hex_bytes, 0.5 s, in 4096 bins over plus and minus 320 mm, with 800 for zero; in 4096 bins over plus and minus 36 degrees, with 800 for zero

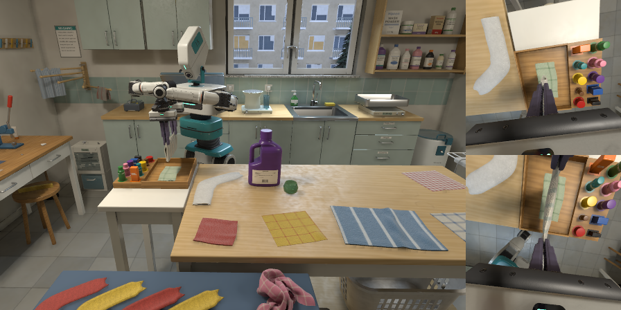R -334 476 1554, 3 100 0, -100 3 1, 4. L -340 476 1375, 3 100 -1, -100 3 1, 4. Base. Camera 681, 0 37 93, 100 0 0

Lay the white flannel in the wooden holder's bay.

8A571387F9977FA7E9FD38A470C8819A58047F0F9A800800800
